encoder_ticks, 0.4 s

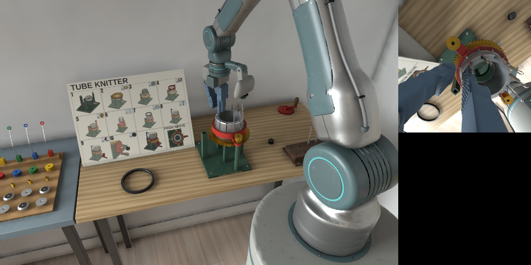R joints -27 28 108 -3 44 -107, 492 229 190, 1 -3 -100, -69 -72 2, 17. Torso joints 187. Base. Camera -370 258 727, 80 4 -60, 4 -100 -3
1738,2366,3280,2016,2547,833,17,187,0,0,2048

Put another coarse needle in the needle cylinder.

1749,2311,3265,2019,2619,828,17,187,0,0,2048
